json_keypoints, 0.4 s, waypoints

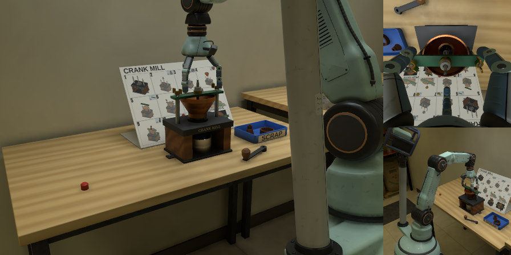R 483 72 230, 2 0 -100, 49 87 1, 127, tips 0 -72 146, 61 35 147, -62 35 147. Base. Camera -423 622 431, 82 -48 -31, -51 -86 -1
{"arm": {"points": [481.6, 71.9, 350.0, 447.3, 8.2, 229.4, 519.7, 135.6, 230.6], "thumb": [0.0, -71.9, 146.4], "index": [61.4, 35.1, 146.9], "middle": [-61.9, 35.1, 146.9]}, "base": [0.0, 0.0, 0.000]}

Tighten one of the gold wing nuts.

{"arm": {"points": [508.5, 130.8, 376.0, 455.4, 81.0, 255.2, 563.8, 182.1, 256.9], "thumb": [0.0, -72.0, 146.4], "index": [62.1, 36.1, 146.9], "middle": [-62.7, 35.9, 146.7]}, "base": [0.0, 0.1, 0.000]}
